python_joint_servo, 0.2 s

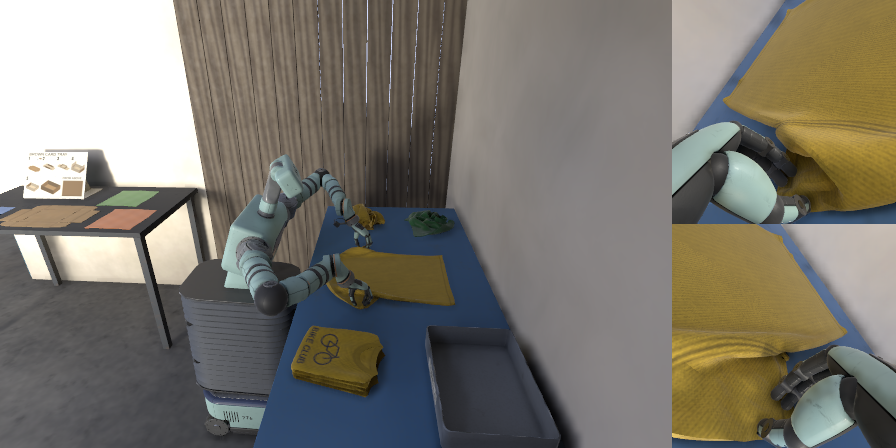R joints 82 91 -62 136 80 -68 77, 497 -214 14, 0 0 -100, 94 33 0, 20, tips 13 24 104, 18 56 106, 4 56 105. L joints 93 92 -74 138 78 -65 78, 491 205 13, 0 0 -100, -93 36 0, 19, tips 12 -23 104, 17 -55 105, 3 -55 105. Torso joints 94. Base. Camera 542 -1346 848, -10 90 -42, 99 10 -2
right.servo_j([1.436, 1.593, -1.085, 2.382, 1.403, -1.192, 1.342])
right.gripper.move(0.020)
right.move_thumb(0.013, 0.024, 0.104)
right.move_index(0.018, 0.056, 0.106)
right.move_middle(0.004, 0.056, 0.105)
left.servo_j([1.617, 1.599, -1.292, 2.406, 1.363, -1.135, 1.366])
left.gripper.move(0.019)
left.move_thumb(0.012, -0.023, 0.104)
left.move_index(0.017, -0.055, 0.105)
left.move_middle(0.003, -0.055, 0.105)
torso.move(0.094)
base.move(0.000, 0.000, 0.000)

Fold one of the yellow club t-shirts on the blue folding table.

right.servo_j([1.426, 1.634, -1.085, 2.426, 1.380, -1.238, 1.469])
right.move_thumb(0.012, 0.023, 0.104)
right.move_index(0.018, 0.055, 0.105)
left.servo_j([1.613, 1.623, -1.293, 2.438, 1.346, -1.190, 1.482])
left.gripper.move(0.020)
left.move_thumb(0.013, -0.023, 0.104)
left.move_index(0.018, -0.056, 0.105)
left.move_middle(0.003, -0.056, 0.105)
